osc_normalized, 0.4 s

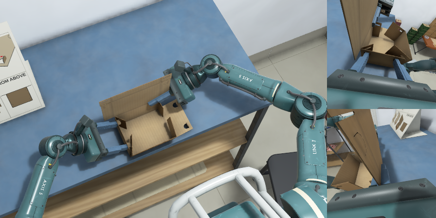R 563 -41 77, 1 93 -38, 100 2 8, 1. L 506 89 53, 2 -87 -50, -100 -3 1, 70. Base. Camera 2 177 1262, 40 -18 -90, -40 -92 1

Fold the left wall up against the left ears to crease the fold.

[0.000, 0.000, 0.000, 0.000, 0.000, 0.000, 1.00, 0.002, -0.011, 0.007, 0.000, 0.000, 0.000, -0.26, 0.000, 0.000, 0.000]
